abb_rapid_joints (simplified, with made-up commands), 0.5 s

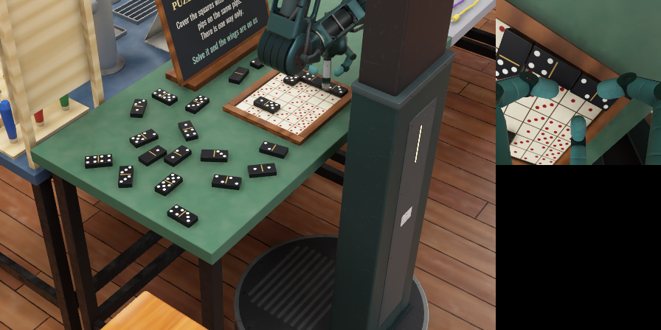R joints 92 -29 122 42 -94 86, 152 -142 38, 3 -6 -100, -100 -5 -3, 46, tips 0 -32 137, 27 15 137, -27 16 137. Torso joints 766. Base. Camera -736 1297 1168, 47 -60 -64, -79 -62 0
MoveAbsJ [92.3,-28.5,122.5,41.7,-93.7,86.2], v10, fine, tool0;
g_MoveTo 46.0;
Set_thumb [0.0,-31.9,136.7];
Set_index [26.8,15.5,136.7];
Set_middle [-27.0,15.6,136.6];
Set_torso [766.1];
Set_base [0.0,0.0,0.0];

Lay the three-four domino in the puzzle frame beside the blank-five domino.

MoveAbsJ [51.2,-21.5,120.1,40.1,-110.3,99.6], v400, fine, tool0;
g_MoveTo 46.1;
Set_thumb [0.0,-31.3,136.2];
Set_index [26.4,15.1,136.4];
Set_middle [-26.7,15.3,136.3];
